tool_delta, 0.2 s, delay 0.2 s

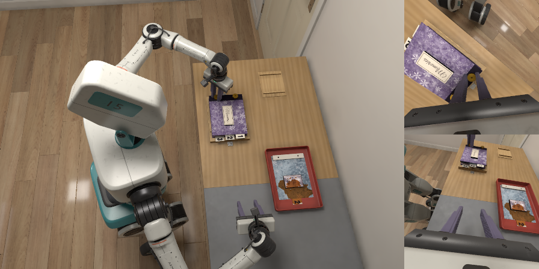R 192 1284 296, -6 74 67, 100 0 9, 54. L 83 1330 819, 0 100 0, -78 0 62, 24. Base. Camera 2193, 1 91 42, 100 -1 0

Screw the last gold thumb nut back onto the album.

R500500500 L500500500500500501518 B500500500
